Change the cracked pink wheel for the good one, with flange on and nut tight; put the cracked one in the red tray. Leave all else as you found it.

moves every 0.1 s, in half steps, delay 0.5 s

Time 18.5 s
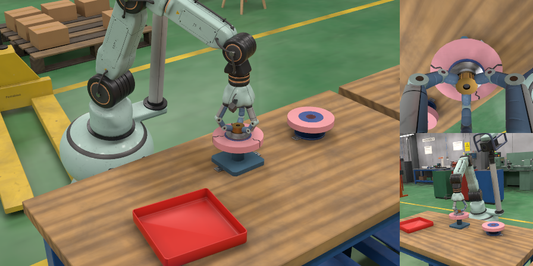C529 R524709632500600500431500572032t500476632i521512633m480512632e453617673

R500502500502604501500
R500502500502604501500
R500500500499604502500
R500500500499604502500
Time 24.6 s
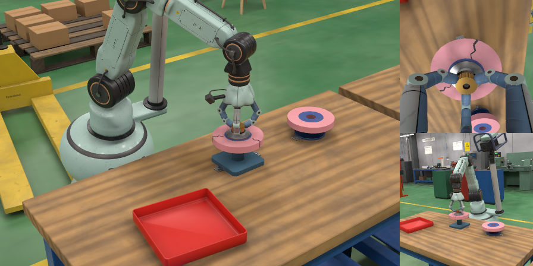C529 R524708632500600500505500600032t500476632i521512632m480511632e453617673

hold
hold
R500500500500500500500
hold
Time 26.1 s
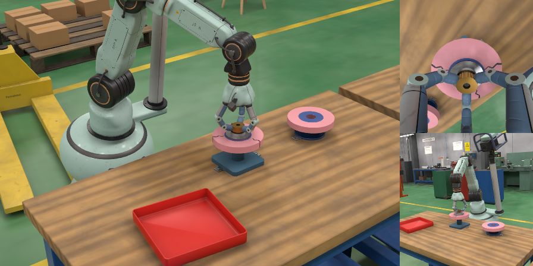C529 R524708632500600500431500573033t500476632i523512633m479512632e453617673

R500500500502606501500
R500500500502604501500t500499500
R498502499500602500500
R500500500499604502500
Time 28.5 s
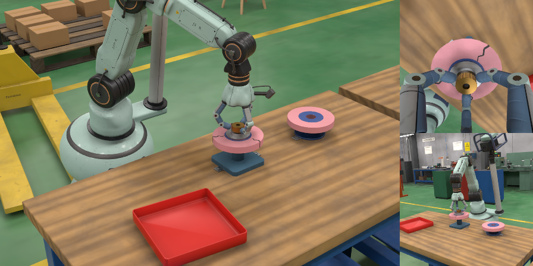C529 R524708632500600501437500422041t500471632i524514633m476514632e453617673

R500500500500520500500
hold
R500500500500500500500
hold
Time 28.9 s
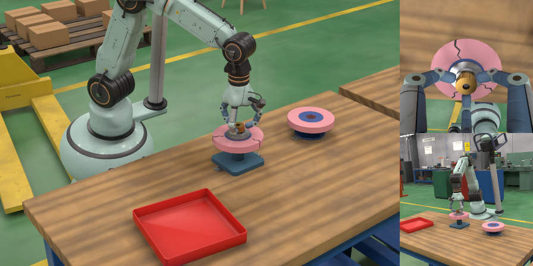C529 R524708632500600501400500492041t500471632i524514633m476514632e453617673

Rt500505500i495497499m504498500
hold
R500500500500496500500i495498499m504498500
R500500500500492500500t500499500i499500499m501499499
R499500502500482500500t500502499i494497497m505497497
R499500502500448500500t500506497i490494494m510494494
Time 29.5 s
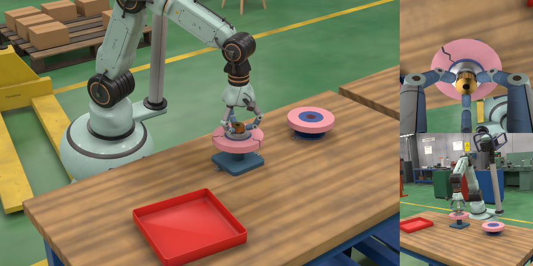C529 R524708632500600501402500518041t500471632i524514633m476514632e453617673

R500500500500412500500t500509496i487492492m513494493
R500500500500396500500t500509495
R500498500501396498500t500508496
R500498500501394498500
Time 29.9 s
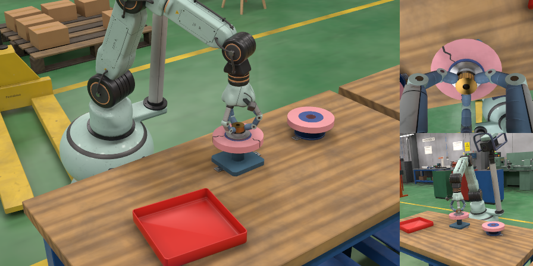C529 R524708632500600501401500515035t500475632i522513633m478513633e453617673

R500498500498392499500
R500498500498392499500
R500498500500394500500
R500498500502396501500
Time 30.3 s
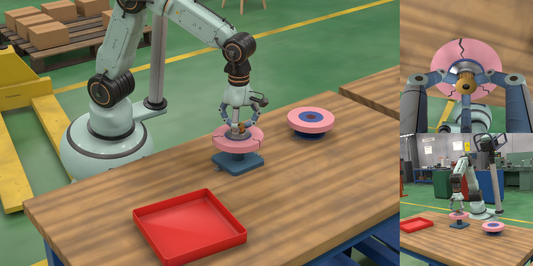C529 R524708632500600501408500460032t500475632i521512632m479512632e453617673

R500498500500394500500
R500498500501394498500
R500498500501394498500
R500498500500394500500
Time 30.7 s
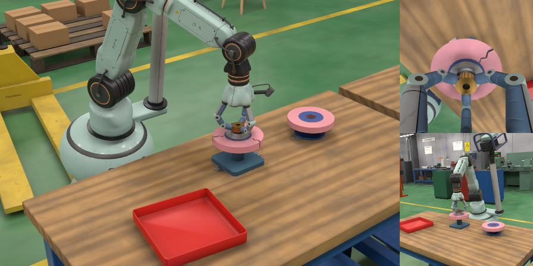C529 R524708632500600500466500406032t500476632i521512632m479512632e453617673

R500498500500392500500
R500498500500392500500
R500498500500392500500
R500498500500394500500t500508495i489492493
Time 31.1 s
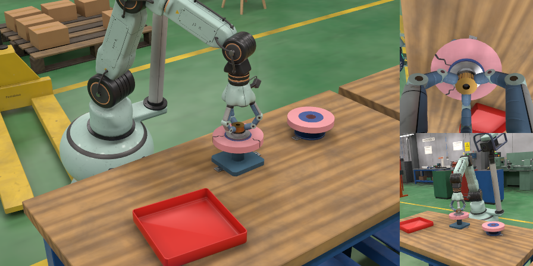C529 R524708632500600500544500410032t500476632i521512632m479512632e453617673

R498500499501392498500
R498498499501394498500
R500498500500394500500
R500498500500392500500
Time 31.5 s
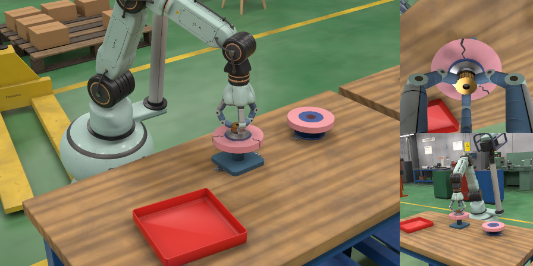C529 R524708632500600500595500470032t500475632i521512632m479512632e453617673

R500498500500392500500
R498496499500394500500
R498496499500394500500
R498496499500392500500
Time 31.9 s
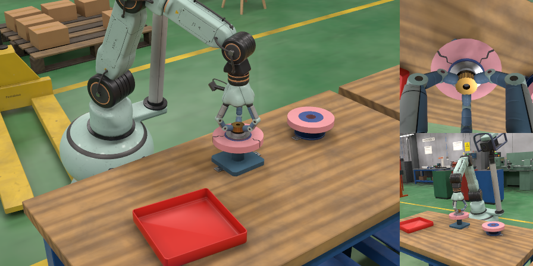C529 R524708632501600500588499548032t500476632i521511632m480512632e453617673

R500496500501394498500
R500494500501396498500
R498494499500402500500
R500494500500438500500
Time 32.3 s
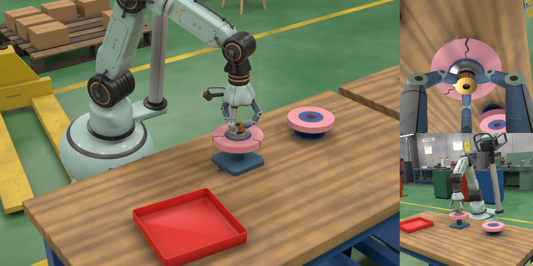C529 R524708632500600500526500596032t500476632i521511632m480512632e453617673

hold
hold
hold
R500500500500500500500
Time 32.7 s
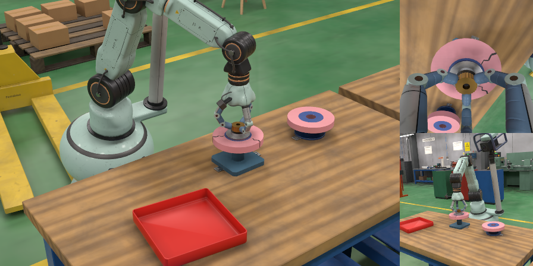C529 R524708632500600501448500585032t500476632i521511632m480512632e453617673

hold
hold
hold
R500496500500502500500t500505498i492495496m506496497
R500494500500506500500t500501500i498499500m501499500
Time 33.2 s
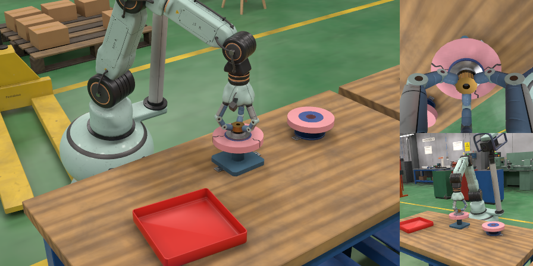C529 R524708632500600501427500568032t500476632i521511632m480512632e453617673

R500496500500518500500t500498500i501501500m499501500
R500496500500536500500t500496499i503502499m497502499
R500498500500566500500t500497499
R500500500500592500500
R498502499499600502500i501501500m499500500
R500502500499604502500t500500501m499500501
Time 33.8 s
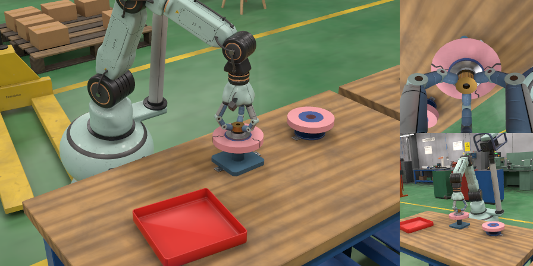C529 R524708632500600501430500571034t500475632i522511634m479513633e453617673

R500502500500604500500i500501500
R500500500500604500500m499500501
R500500500500604500500
R500500500500606500500
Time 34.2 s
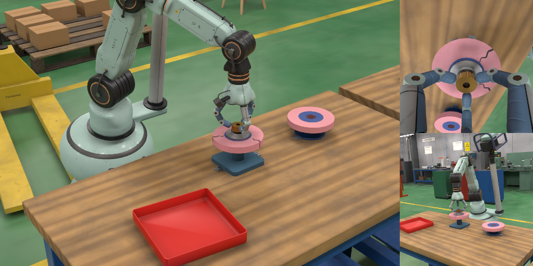C529 R524707632501600500478500597040t500472631i525513632m477514632e453617673

R500500500502602501500
R500502500502604501500
R500502500499604502500
R500500500499606502500
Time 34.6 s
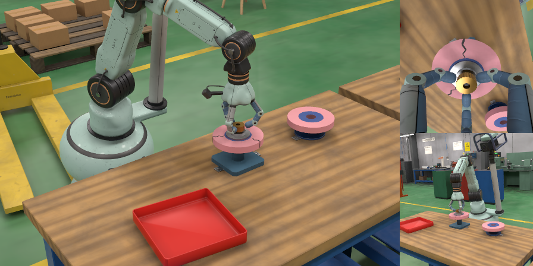C529 R524707632500600500554500584041t500472632i525514632m476514633e453617674

R500500500500604500500
R500500500500604500500
R500500500500604500500
R500500500500604500500
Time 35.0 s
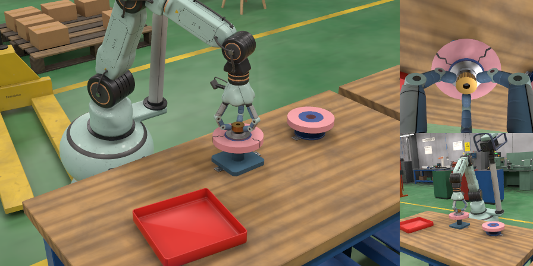C529 R524708632500600501598500521041t500472632i525514632m476514633e453617673

R500500500500606500500
R500500500500606500500
R500502500500604500500
R500502500499602502500
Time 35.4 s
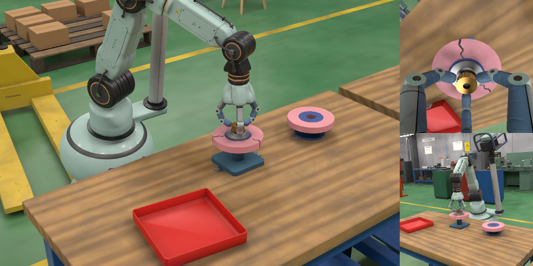C529 R524708632500600500584500445041t500472632i525514632m476514633e453617673

R500500500499606502500
R500500500500606500500
R500500500500606500500
R500500500500606500500
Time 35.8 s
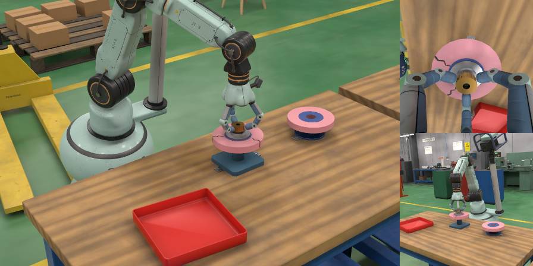C529 R524708632501600500519500402041t500472632i525514632m476514633e453617673

R500500500500604500500
R500500500500604500500
R500500500499604502500
R500500500499596502500
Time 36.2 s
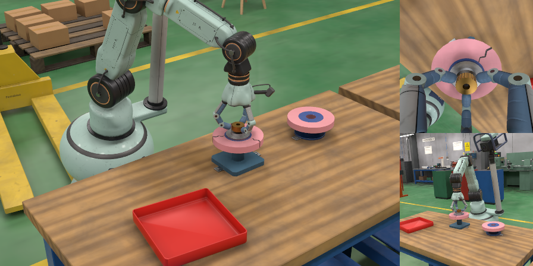C529 R524708632500600500444500417041t500472632i525514632m476514633e453617673

R500500500500562500500
R500500500500522500500
hold
hold
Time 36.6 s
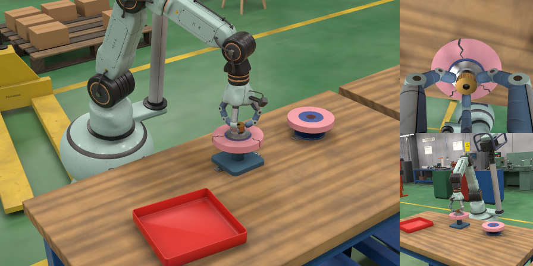C529 R524708632500600501402501482041t500472632i525514632m475514633e453617673

Rt500505500i496498500m504497500
R500500500500496500500
R500500500500492500500i496498500m504497500
R500500500500482500500t500499500i499500500m501500500
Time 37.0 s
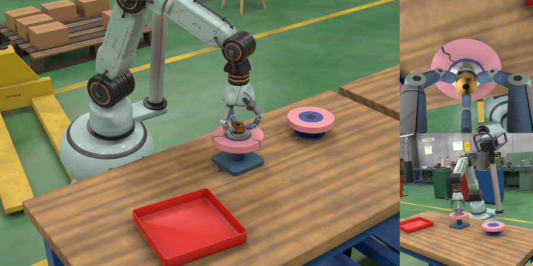C529 R524708632500600501402500519041t500472632i525514632m476514633e453617673

R500500500500448500500t500502498i495497497m506497496
R500502500501412498500t500506496i491494494m511495493
R500500500501396498500t500509495i488492492m514493491
R500498500500394500500m513494493
R500498500500392500500
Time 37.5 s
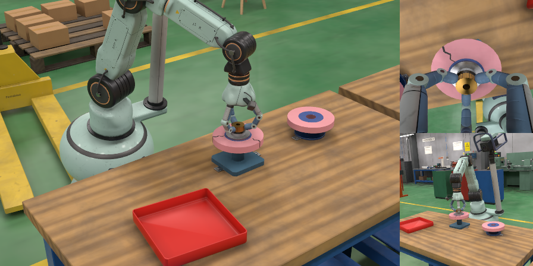C529 R524708632500600500401500516035t500475633i522513633m478512633e453617673

R500498500501392498500
R500498500501394498500
R500498500500396500500
R500498500500394500500
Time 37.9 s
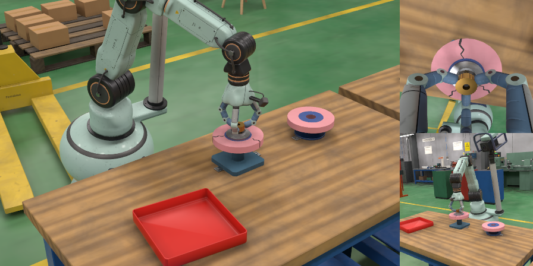C529 R524708632500600501408501461033t500475632i521513632m479512632e453617673

R500498500500392500500
R500498500500392500500
R500498500501394498500
R500498500501394498500
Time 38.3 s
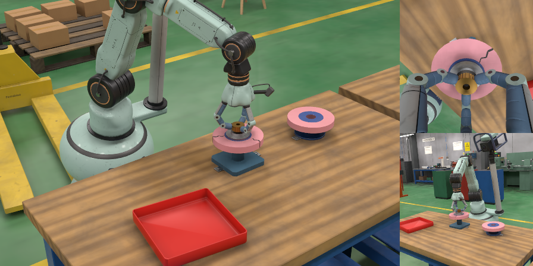C529 R524708632500600501465501406033t500475632i521512632m479511632e453617673

R500498500500394500500
R500498500500394500500i489492494m511494494
R500498500500394500500
R500498500500394500500
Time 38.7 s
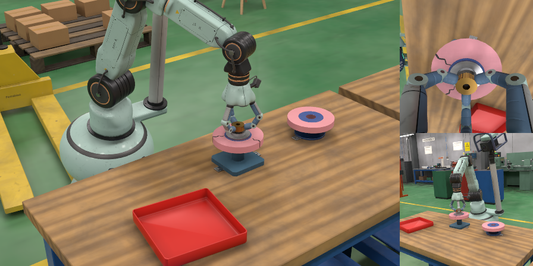C529 R524708632500600500544500410033t500475632i521512632m479511632e453617673

R499498502500394500500
R499500502501392498500
R500500500501392498500
R498498499500392500500
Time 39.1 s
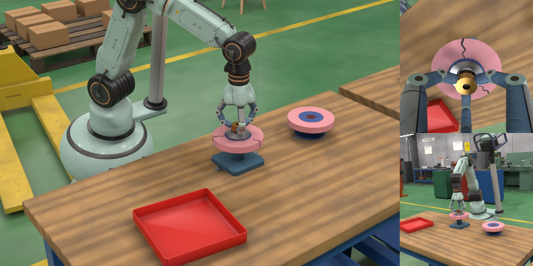C529 R524708632500600501595500470033t500475632i521512632m479511632e453617673

R498498499500392500500
R500498500500394500500
R500496500500392500500
R498496499501394498500
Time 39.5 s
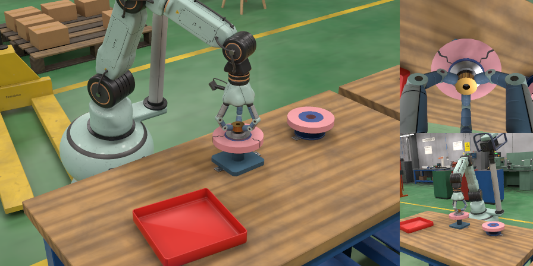C529 R524708632500600500588500548033t500475632i521512632m479511632e453617673

R498496499501392498500
R500496500500394500500i489491492
R500496500500402500500
R500496500501440498500
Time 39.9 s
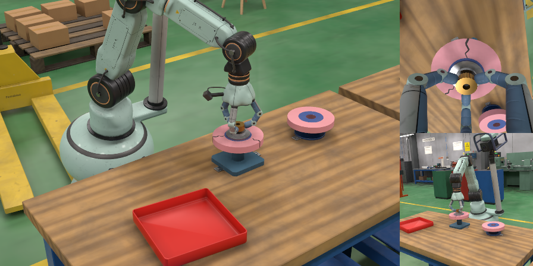C529 R524708632500600501525500597033t500475632i521512632m479511632e453617673

R500496500501478498500
hold
hold
R500496500500504500500t500506497i492494495m509496495
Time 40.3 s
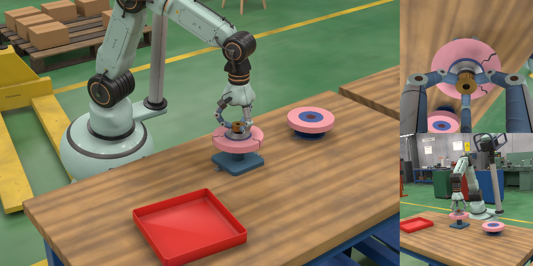C529 R524708632500600501447499585033t500475632i521512632m479511632e453617673

R500496500500508500500t500502499i497498499m503498499
R500496500500518500500t500499500i501501500m499500500
R498496499500536500500t500497500i502502500m497501500
R498498499499566502500i502502499
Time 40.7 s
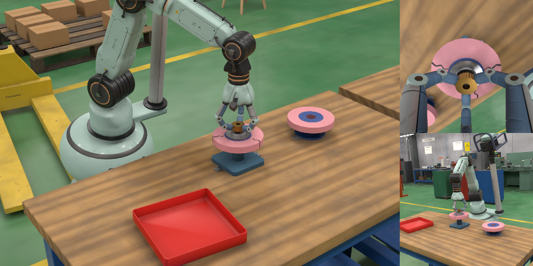C529 R524708632500600501426500567033t500475632i521511632m479511632e453617673

R500500500499592502500t500498500
R502502501500602500500
R500502500500602500500
R500502500500606500500m499501500
